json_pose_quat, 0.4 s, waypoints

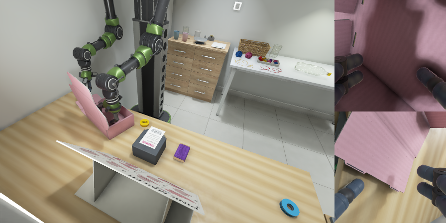R 462 -160 48, 60 30 -74, 66 33 67, 65, tips 0 -41 146, 12 41 147, -12 41 146. L 575 89 40, 2 -53 -85, -1 85 -53, 65, tips 0 42 145, 12 -41 147, -12 -41 147. Base. Camera 1028 607 619, -72 -26 -64, -39 92 7
{"right": {"position": [0.462, -0.160, 0.048], "rotation": [0.189, 0.492, 0.793, 0.306], "gripper": 0.065, "thumb": [0.000, -0.041, 0.146], "index": [0.012, 0.041, 0.147], "middle": [-0.012, 0.041, 0.146]}, "left": {"position": [0.575, 0.089, 0.040], "rotation": [0.007, -0.006, 0.961, -0.277], "gripper": 0.065, "thumb": [0.000, 0.042, 0.145], "index": [0.012, -0.041, 0.147], "middle": [-0.012, -0.041, 0.147]}, "base": [0.000, 0.000, 0.000]}

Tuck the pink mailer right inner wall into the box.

{"right": {"position": [0.464, -0.157, 0.041], "rotation": [0.187, 0.495, 0.793, 0.303], "gripper": 0.066, "thumb": [0.000, -0.042, 0.146], "middle": [-0.012, 0.040, 0.147]}, "left": {"position": [0.571, 0.087, 0.027], "rotation": [0.004, -0.010, 0.957, -0.290], "gripper": 0.091, "thumb": [0.000, 0.067, 0.144]}}
